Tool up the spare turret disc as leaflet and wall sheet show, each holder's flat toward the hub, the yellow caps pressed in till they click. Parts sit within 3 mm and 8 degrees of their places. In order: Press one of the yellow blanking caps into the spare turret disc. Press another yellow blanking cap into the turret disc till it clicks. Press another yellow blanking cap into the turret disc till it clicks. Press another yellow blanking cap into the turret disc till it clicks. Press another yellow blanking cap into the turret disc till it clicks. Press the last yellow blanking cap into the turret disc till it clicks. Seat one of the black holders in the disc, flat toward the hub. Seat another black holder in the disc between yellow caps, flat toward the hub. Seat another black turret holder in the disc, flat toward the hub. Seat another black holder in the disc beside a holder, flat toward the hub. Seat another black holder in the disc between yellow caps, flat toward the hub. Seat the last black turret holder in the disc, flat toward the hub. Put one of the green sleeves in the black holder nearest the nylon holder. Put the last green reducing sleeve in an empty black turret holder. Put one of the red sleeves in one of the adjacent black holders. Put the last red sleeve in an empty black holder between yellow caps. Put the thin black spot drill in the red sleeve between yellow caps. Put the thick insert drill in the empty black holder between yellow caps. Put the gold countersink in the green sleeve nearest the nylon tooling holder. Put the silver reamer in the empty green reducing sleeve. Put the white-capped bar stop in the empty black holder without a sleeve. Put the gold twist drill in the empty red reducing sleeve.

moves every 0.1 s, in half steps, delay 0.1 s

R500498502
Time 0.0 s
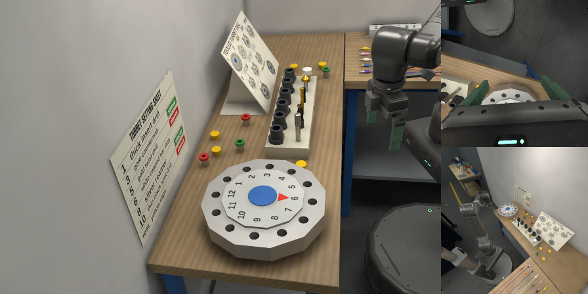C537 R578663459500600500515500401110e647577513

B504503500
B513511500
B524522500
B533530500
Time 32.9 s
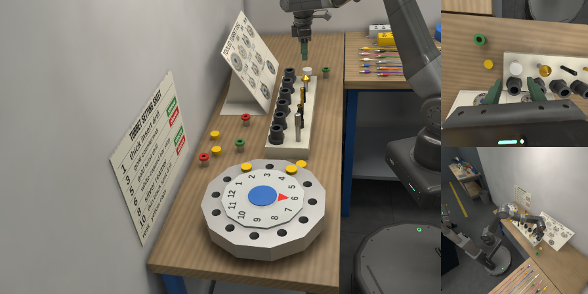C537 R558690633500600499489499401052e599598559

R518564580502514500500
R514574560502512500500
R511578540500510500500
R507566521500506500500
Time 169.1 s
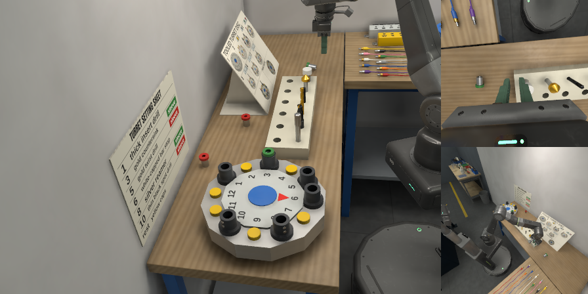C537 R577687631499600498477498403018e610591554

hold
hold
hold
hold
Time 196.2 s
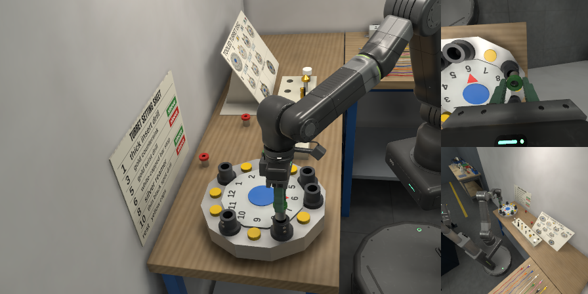C537 R511684428495598482477481405033e593591473

hold
hold
R501498506
hold
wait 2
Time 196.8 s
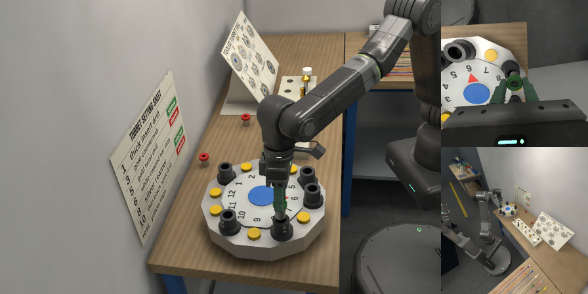C537 R511684428495598482477481405033e593591473

R503508503
R503516503
R503512505
R504502507
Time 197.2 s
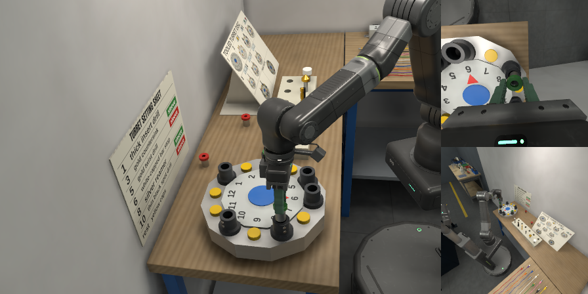C537 R511687429495598482477481405033e593591473

R504498507
R503500505
R503502505502500500500
R503504505504500499500
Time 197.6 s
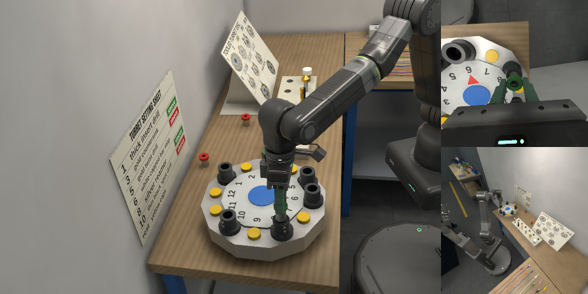C537 R511687429494598481477481405033e593591473

R501504504510500498500
R500504502514500497500
R502504500518500496500
R502502498518500496500
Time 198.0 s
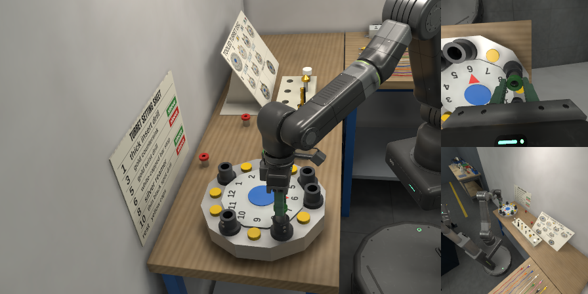C537 R511688428496599490477489403033e591593470

R502502498518500496500
R500502498516500496500
hold
hold
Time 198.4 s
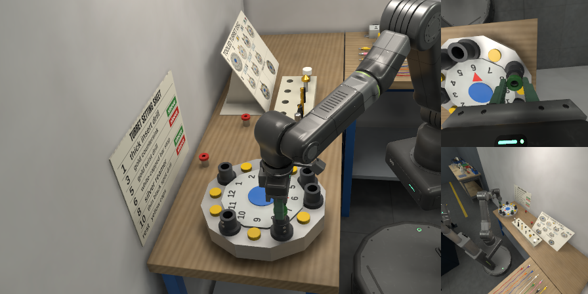C537 R511689428499600500477500403033e589596466

R503498503500500500500
hold
R502500502
R502512502
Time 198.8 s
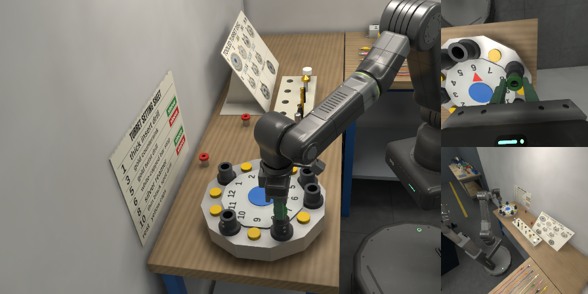C537 R511689428499600500477500403033e589596466

R502524502
R500528502
R500522502
R503512503
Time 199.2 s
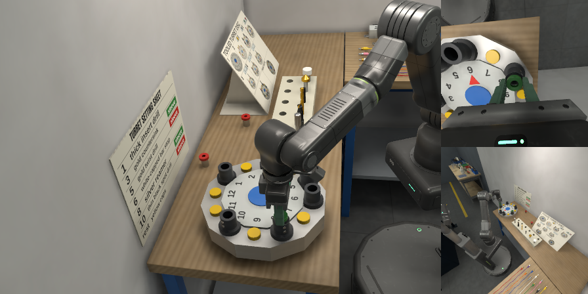C537 R511695427499600500477500403033e587598464

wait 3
R502502502500500500512
R502500502
hold
hold
R502498502
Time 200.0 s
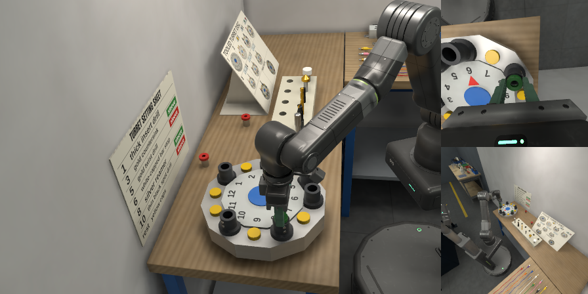C537 R511695428499600500477500403044e587598464

R500494502
R500484502
R499476506
R490466527
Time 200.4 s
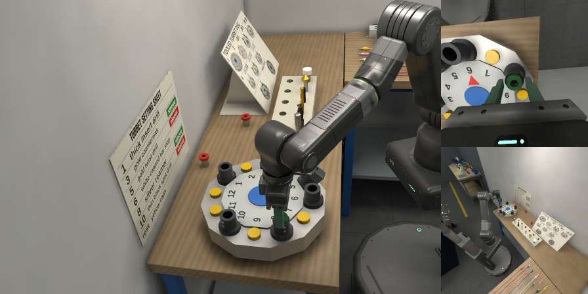C537 R511692428499600500477500403045e588597465

R476462549500500500507
R463470570
R456484584
R451490589
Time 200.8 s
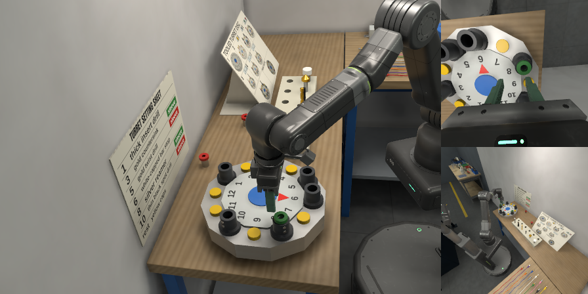C537 R504687439499600500477500403045e585596472

R453494591
R453496591
R453496589500500500500
R453496589
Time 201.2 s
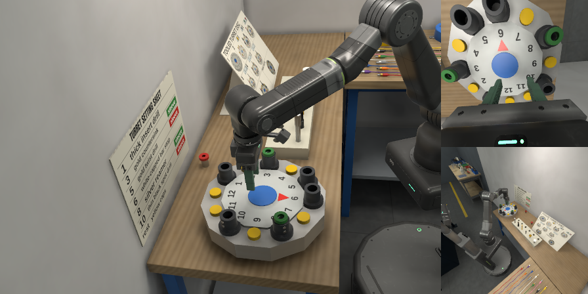C537 R492686461499600500477500403052e579598480

R453498589
R453498589
R453498589
R453500589
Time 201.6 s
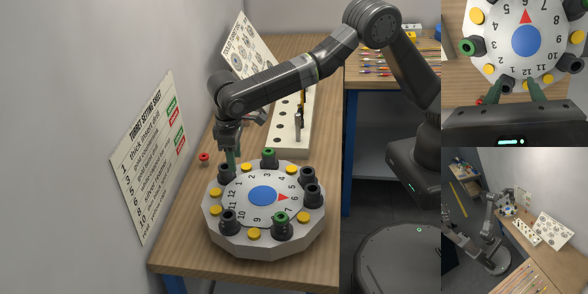C537 R481685481500600500477500403052e571602487

R452502587
R452508587
R454512586
R454518586
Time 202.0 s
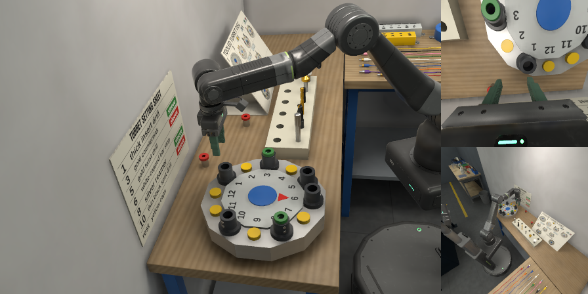C537 R470687500500600500477500403052e561610495

R456526584
R457538580
R461548573500502500500
R470560556
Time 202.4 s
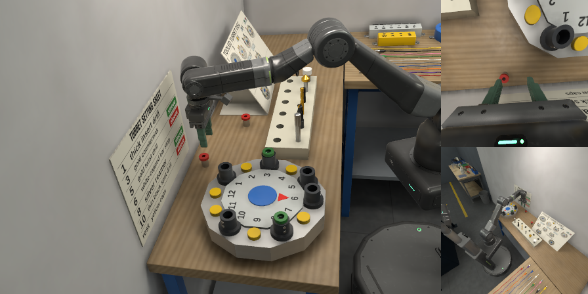C537 R460695518500600500476500403052e551623504

R480566539
R490556521
R498542509
R500522502
